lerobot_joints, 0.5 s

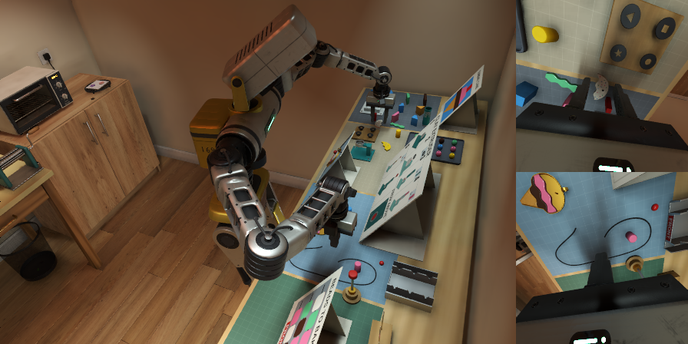R joints 88 58 -101 129 -99 81 -7, 329 -200 102, 0 0 -100, 98 -18 0, 0. L joints 95 70 -125 64 -74 64 70, 420 565 38, 0 0 -100, -99 16 0, 42. Torso joints 464. Base. Camera 420 -918 982, -29 72 -64, 95 28 -12
{"right_j1.pos": 87.9, "right_j2.pos": 58.1, "right_j3.pos": -100.7, "right_j4.pos": 129.4, "right_j5.pos": -98.6, "right_j6.pos": 81.2, "right_j7.pos": -7.3, "right_grip.pos": 0, "left_j1.pos": 95.0, "left_j2.pos": 70.4, "left_j3.pos": -124.6, "left_j4.pos": 63.9, "left_j5.pos": -74.3, "left_j6.pos": 64.2, "left_j7.pos": 70.4, "left_grip.pos": 38, "t1.pos": 464.4, "forward.pos": 0.0, "left.pos": 0.0, "turn_left.pos": 0.0}

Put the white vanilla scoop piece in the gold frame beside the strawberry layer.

{"right_j1.pos": 88.0, "right_j2.pos": 58.2, "right_j3.pos": -100.7, "right_j4.pos": 129.4, "right_j5.pos": -98.6, "right_j6.pos": 81.1, "right_j7.pos": -7.4, "right_grip.pos": 0, "left_j1.pos": 91.5, "left_j2.pos": 69.3, "left_j3.pos": -124.3, "left_j4.pos": 61.4, "left_j5.pos": -72.4, "left_j6.pos": 61.7, "left_j7.pos": 68.5, "left_grip.pos": 38, "t1.pos": 464.4, "forward.pos": 0.0, "left.pos": 0.0, "turn_left.pos": 0.0}
